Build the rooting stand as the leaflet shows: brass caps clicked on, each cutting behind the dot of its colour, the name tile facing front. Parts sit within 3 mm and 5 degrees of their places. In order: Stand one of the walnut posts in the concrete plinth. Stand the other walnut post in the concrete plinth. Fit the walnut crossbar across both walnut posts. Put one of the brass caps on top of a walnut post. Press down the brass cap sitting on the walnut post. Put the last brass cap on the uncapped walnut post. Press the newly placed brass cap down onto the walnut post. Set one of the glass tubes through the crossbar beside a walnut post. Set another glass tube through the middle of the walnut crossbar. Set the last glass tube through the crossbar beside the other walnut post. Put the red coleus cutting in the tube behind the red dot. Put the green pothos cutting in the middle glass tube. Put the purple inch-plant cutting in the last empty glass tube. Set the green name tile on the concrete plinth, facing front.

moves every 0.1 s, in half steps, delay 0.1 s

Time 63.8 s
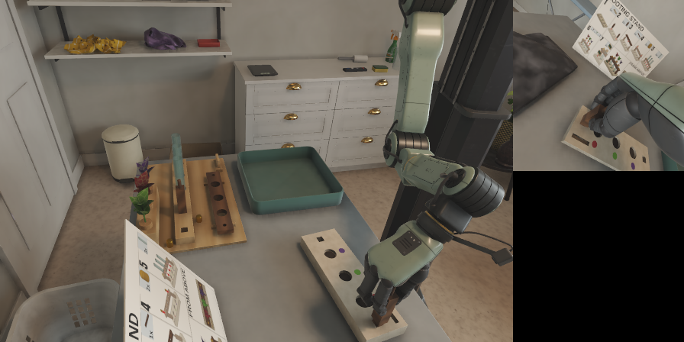C534 R567639346501600500406501467019t520536648i531574650m508574650r486552568e604608442

R500508500
R500518500
R500520500
R500516500
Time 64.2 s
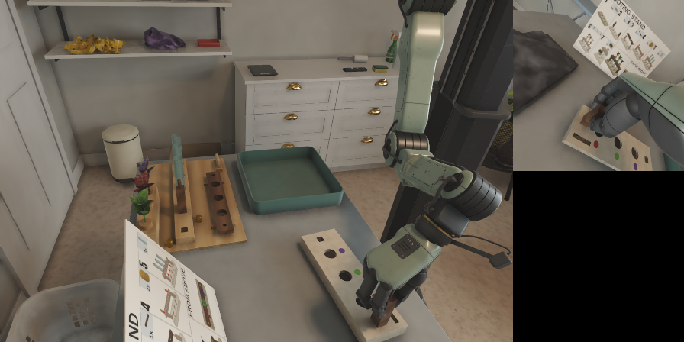C534 R567642346501600500405501467019t520536648i531574650m508574650r486552568e604608442

R500508500
R501506502
hold
hold
hold
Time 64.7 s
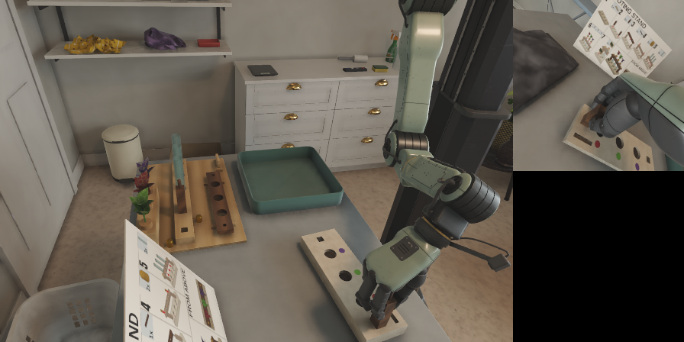C534 R567642346501600500405501467019t520535648i531574650m508574649r486552568e604608442

R500504500t501507498i499497499m500497499
R500502500t500499500i500499500m500499500
Ri500501500m500501500
R500498500
R501486502t501500500i500501500m500502500
R500470500t500499500i500502500
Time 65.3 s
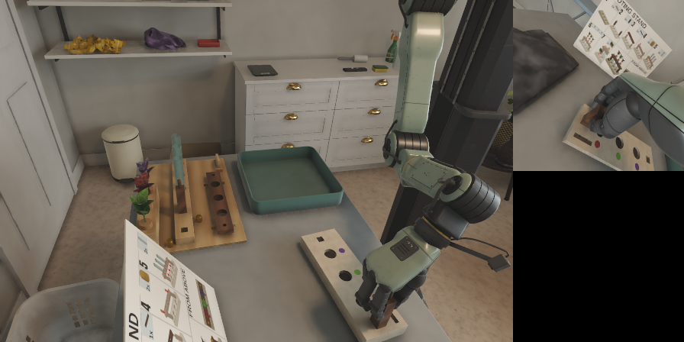C534 R567641346501600500405501467023t520533649i531575650m508576650r486552568e604608442

R500458500t500495500i500506500m500505500r500500501
R496452502t500492500i500510500m500509500r500498505
R485448510t500490500i500512500m500512500r500499506
R467448523t500489500i500512500m500512500r500499506
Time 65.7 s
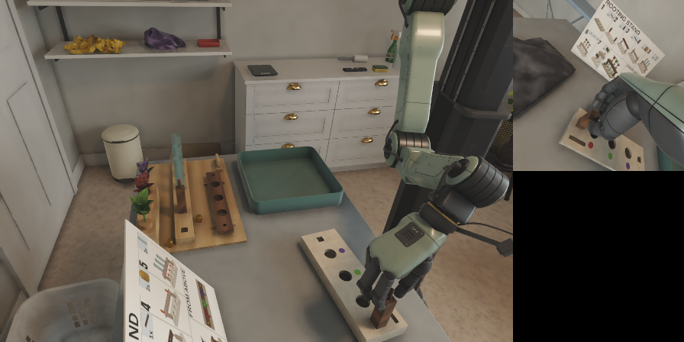C534 R566631347501600500405501467039t520526649i531585650m508584650r487550572e603607440

R444454541502502499500i500509500m500509500r500499506
R425462552r500498505
R417470559500502500500r500498504
R416478559m500501500
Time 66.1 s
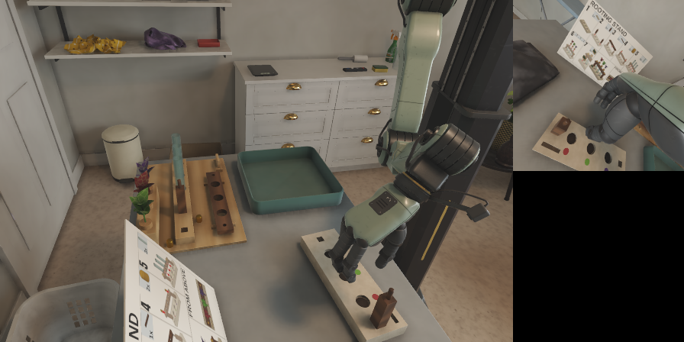C534 R551622358501600500405501468055t520519649i531593650m508593650r487549578e598608443

R414482560501502502500
R414484560501504502500r500500501
R414488560
R413490559501502502500
